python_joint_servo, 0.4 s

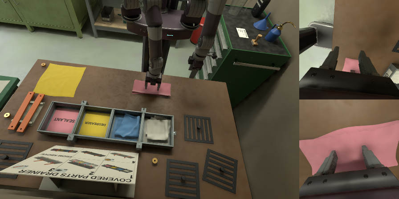R joints -28 43 38 77 0 22 27, 420 -1 14, 1 0 -100, -1 100 0, 69. L joints 7 13 37 111 0 20 -96, 362 227 134, 0 0 -100, 100 1 0, 55. Torso joints 807. Base. Camera 1019 -28 812, -53 2 -85, -9 99 8
right.servo_j([-0.481, 0.749, 0.669, 1.340, -0.007, 0.378, 0.479])
right.gripper.move(0.069)
left.servo_j([0.122, 0.223, 0.640, 1.933, -0.004, 0.344, -1.680])
left.gripper.move(0.055)
torso.move(0.807)
base.move(0.000, 0.000, 0.000)

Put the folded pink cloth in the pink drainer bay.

right.servo_j([-0.480, 0.755, 0.669, 1.336, -0.007, 0.378, 0.478])
right.gripper.move(0.061)
left.servo_j([0.122, 0.223, 0.640, 1.932, -0.004, 0.345, -1.680])
